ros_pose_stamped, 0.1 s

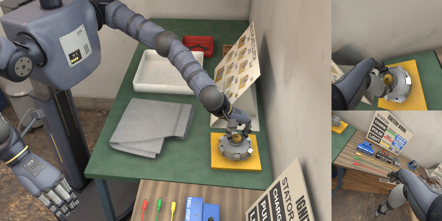R 416 -447 1052, 0 0 -100, 100 0 0, 96, tips 15 -12 123, 21 106 124, 4 106 125, -13 107 122, -28 104 102. L 721 67 932, -1 0 -100, -65 -76 1, 27, tips 16 -26 124, 24 -67 125, 6 -68 125, -10 -40 65, -21 -40 59. Camera 892 -688 1705, -39 65 -65, 87 49 -4
right_pose: {position: {x: 0.4157, y: -0.4473, z: 1.0515}, orientation: {x: -0.707, y: -0.707, z: 0.000, w: 0.001}}
right_gripper: {position: 0.0960}
right_thumb: {thumb_x: 0.0149, thumb_y: -0.0120, thumb_z: 0.1231}
right_index: {index_x: 0.0211, index_y: 0.1056, index_z: 0.1242}
right_middle: {middle_x: 0.0039, middle_y: 0.1063, middle_z: 0.1253}
right_ring: {ring_x: -0.0125, ring_y: 0.1067, ring_z: 0.1216}
right_little: {little_x: -0.0282, little_y: 0.1043, little_z: 0.1022}
left_pose: {position: {x: 0.7211, y: 0.0673, z: 0.9316}, orientation: {x: 0.938, y: -0.347, z: -0.003, w: 0.002}}
left_gripper: {position: 0.0267}
left_thumb: {thumb_x: 0.0156, thumb_y: -0.0259, thumb_z: 0.1239}
left_index: {index_x: 0.0236, index_y: -0.0673, index_z: 0.1253}
left_middle: {middle_x: 0.0064, middle_y: -0.0680, middle_z: 0.1250}
left_ring: {ring_x: -0.0096, ring_y: -0.0404, ring_z: 0.0650}
left_little: {little_x: -0.0211, little_y: -0.0396, little_z: 0.0587}

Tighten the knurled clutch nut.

right_pose: {position: {x: 0.4152, y: -0.4474, z: 1.0518}, orientation: {x: -0.707, y: -0.707, z: 0.000, w: 0.000}}
left_pose: {position: {x: 0.7204, y: 0.0672, z: 0.9323}, orientation: {x: 0.926, y: -0.378, z: -0.001, w: 0.002}}
left_gripper: {position: 0.0107}
left_thumb: {thumb_x: 0.0185, thumb_y: -0.0566, thumb_z: 0.1120}
left_index: {index_x: 0.0216, index_y: -0.0497, index_z: 0.1194}
left_middle: {middle_x: 0.0054, middle_y: -0.0504, middle_z: 0.1182}
left_ring: {ring_x: -0.0096, ring_y: -0.0404, ring_z: 0.0625}
left_little: {little_x: -0.0206, little_y: -0.0396, little_z: 0.0563}
